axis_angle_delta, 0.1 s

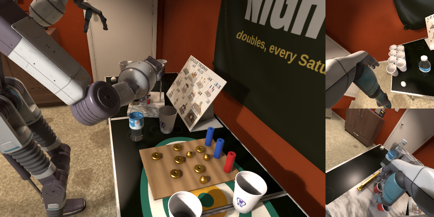R 525 198 65, 0 2 -100, -14 99 2, 41, tips 21 27 153, 34 89 154, 9 89 154. L 314 581 374, 2 2 -100, -87 -50 -3, 119, tips 21 14 152, 30 -130 154, 6 -130 154. Base. Camera 333 -846 624, 26 81 -52, 96 -28 5

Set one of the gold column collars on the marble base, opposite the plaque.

right position: 0.0 0.0 2.1; gripper: 4.1; thumb: 0.0 -0.1 0.0; index: 0.0 0.0 0.0; middle: 0.0 0.0 0.0
left position: 0.0 0.0 0.0; rotation: -0.42 0.49 -0.76 0.2
base: 0.0 0.0 0.0
